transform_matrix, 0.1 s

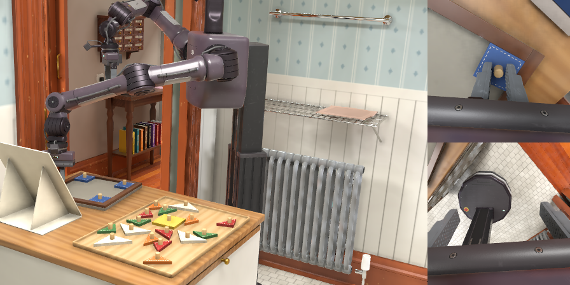R 423 -162 338, -4 4 -100, 10 -99 -4, 110. L 635 194 36, 2 11 -99, 98 -20 0, 18. Base. Camera 631 2052 682, -27 -93 -25, -96 27 5
right matrix: 0.994 0.102 -0.036 0.423 0.103 -0.994 0.036 -0.162 -0.032 -0.039 -0.999 0.338; gripper: 0.110
left matrix: 0.199 0.980 0.020 0.635 0.974 -0.200 0.106 0.194 0.108 -0.001 -0.994 0.036; gripper: 0.018
base: 0.000 0.000 0.000

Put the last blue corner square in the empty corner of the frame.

right matrix: 0.994 0.102 -0.036 0.423 0.103 -0.994 0.035 -0.162 -0.032 -0.039 -0.999 0.338
left matrix: 0.200 0.980 0.022 0.636 0.974 -0.201 0.107 0.195 0.109 0.000 -0.994 0.035; gripper: 0.024
